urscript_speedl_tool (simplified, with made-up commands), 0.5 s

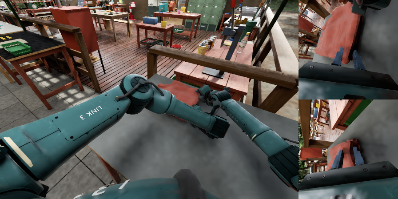R 307 471 578, -5 54 84, 60 69 -41, 30. L 201 464 411, -13 58 80, 60 69 -41, 30. Base. Head 15 42. Camera 1309, 0 67 74, 100 0 0

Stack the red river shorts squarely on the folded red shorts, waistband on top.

right: speedl(in_tool([0.045, 0.060, -0.058, -0.11, 0.01, -0.11]), a=5)
right: rq_move(185)
left: speedl(in_tool([0.032, 0.057, -0.065, -0.18, 0.00, -0.13]), a=5)
left: rq_move(186)
set_base([0.000, 0.000, 0.000])
set_head([0.00, 0.00])
